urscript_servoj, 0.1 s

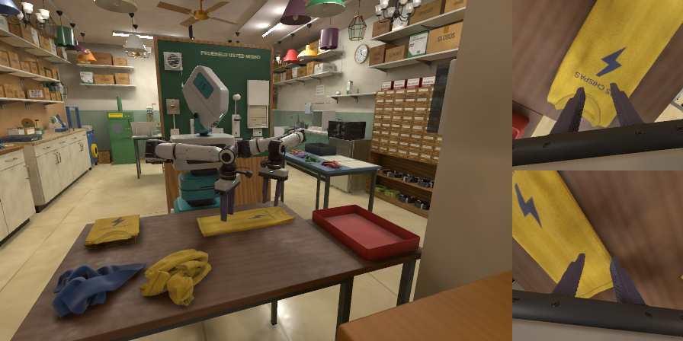R joints 103 3 -99 64 -68 92 12, 490 7 881, -13 -1 -99, 72 -69 -9, 48. L joints 116 53 -111 109 109 -83 1, 421 233 881, -3 -8 -100, -78 -63 7, 48. Torso joints 252. Base. Camera 1429 -247 1306, -90 36 -24, 37 93 0
servoj([1.7934, 0.0587, -1.7309, 1.1121, -1.1944, 1.6142, 0.2167]) # right
rq_move(160) # right
servoj([2.0281, 0.9305, -1.9380, 1.9077, 1.9000, -1.4531, 0.0203]) # left
rq_move(160) # left
set_torso([0.252])
set_base([0.000, 0.000, 0.0000])

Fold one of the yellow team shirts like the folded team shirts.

servoj([1.7419, 0.0390, -1.6421, 1.0892, -1.2834, 1.6697, 0.2774]) # right
rq_move(154) # right
servoj([2.0373, 0.9357, -1.9401, 1.9445, 1.8922, -1.4382, 0.0940]) # left
rq_move(154) # left
